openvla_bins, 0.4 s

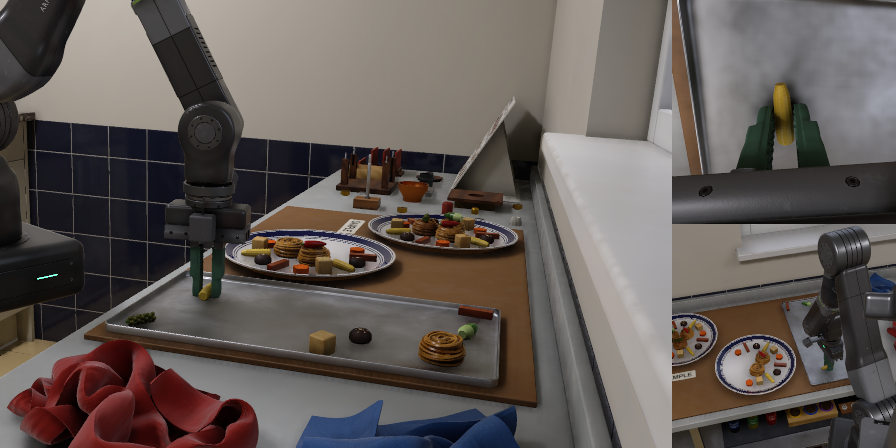R -183 90 1038, -6 97 23, 100 7 -5, 16. Base. Camera 356, 6 -97 -22

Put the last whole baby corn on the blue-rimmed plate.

128 127 128 128 128 128 29 128 128 128
